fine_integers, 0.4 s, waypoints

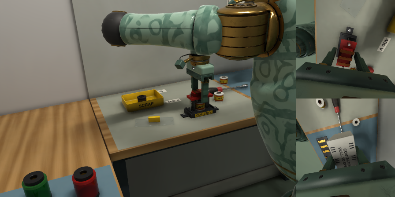R 545 -149 1019, -1 1 -100, 100 0 -1, 54. L 396 170 865, 0 1 -100, 100 0 0, 57. Base. Camera -384 592 1220, 89 -26 -37, -32 -95 -8
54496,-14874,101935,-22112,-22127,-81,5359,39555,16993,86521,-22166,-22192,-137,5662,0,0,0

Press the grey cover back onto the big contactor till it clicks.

54194,-14266,101829,-22114,-22127,-87,4351,39541,16948,87191,-22158,-22194,-129,5961,11,12,1
